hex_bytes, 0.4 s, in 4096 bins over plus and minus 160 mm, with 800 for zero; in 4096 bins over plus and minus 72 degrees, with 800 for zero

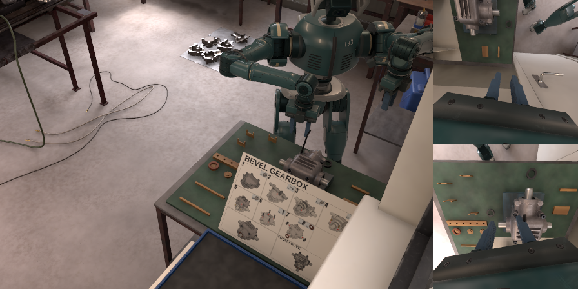R 289 1071 1187, -1 100 1, 93 1 -37, 44. L 552 898 1124, 0 100 0, 71 0 70, 22. Base. Camera 2157, -1 69 72, 100 1 0

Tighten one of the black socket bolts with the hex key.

6768AB807807801799987800800800800800800CD2800800800
